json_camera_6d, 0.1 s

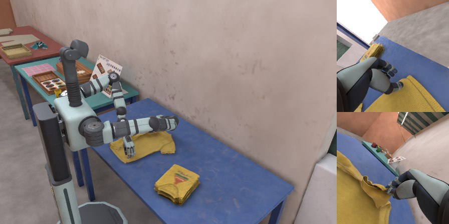R -83 90 1891, -34 60 73, -47 -78 41, 0, tips 12 35 104, 18 42 105, 4 42 106, -11 38 102. L -252 265 1697, -7 92 39, -58 -36 73, 26, tips 12 -20 104, 18 -58 105, 4 -58 105, -11 -59 102. Base. Camera 1151, 2 -86 -51
{"right": {"position": [-0.083, 0.090, 1.891], "rotation": [-0.811, 0.203, -0.548, -0.474, -0.778, 0.413], "gripper": 0.000, "thumb": [0.012, 0.035, 0.104], "index": [0.018, 0.042, 0.105], "middle": [0.004, 0.042, 0.106], "ring": [-0.011, 0.038, 0.102]}, "left": {"position": [-0.252, 0.265, 1.697], "rotation": [-0.809, 0.177, -0.561, -0.584, -0.358, 0.729], "gripper": 0.026, "thumb": [0.012, -0.020, 0.104], "index": [0.018, -0.058, 0.105], "middle": [0.004, -0.058, 0.105], "ring": [-0.011, -0.059, 0.102]}, "base": [0.000, 0.000, 0.000]}

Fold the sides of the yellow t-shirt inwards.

{"right": {"position": [-0.074, 0.116, 1.892], "rotation": [-0.807, 0.204, -0.555, -0.449, -0.821, 0.352], "gripper": 0.000, "thumb": [0.019, 0.074, 0.077], "index": [0.015, 0.017, 0.090], "middle": [0.004, 0.028, 0.097], "ring": [-0.011, 0.038, 0.102]}, "left": {"position": [-0.252, 0.265, 1.697], "rotation": [-0.809, 0.177, -0.561, -0.584, -0.358, 0.729], "gripper": 0.026, "thumb": [0.012, -0.020, 0.104], "index": [0.017, -0.059, 0.105], "middle": [0.004, -0.058, 0.105], "ring": [-0.011, -0.059, 0.102]}, "base": [0.000, 0.000, 0.000]}
